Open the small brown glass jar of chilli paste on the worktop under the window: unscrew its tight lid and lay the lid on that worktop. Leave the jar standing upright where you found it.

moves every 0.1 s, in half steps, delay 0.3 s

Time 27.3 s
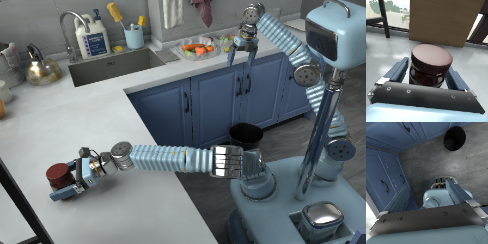C537 R555636541483598511593512534094e617630502 L391659393407521469469500595090e524643396

L514460504512502467500
L509472504508502473500
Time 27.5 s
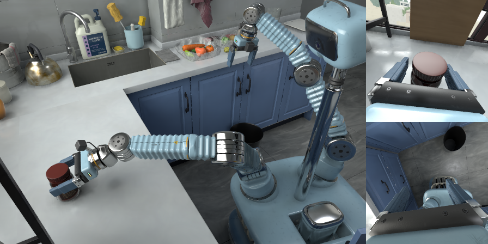C537 R555636541483598511593512534094e617630502 L392654393409529469468500595090e525637402

L507480505507502483500
L505488502502500492500
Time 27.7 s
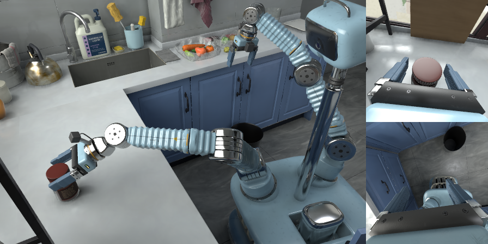C537 R555637541483598511593512534094e618630502 L393649393413540470468500595090e524636404

hold
hold
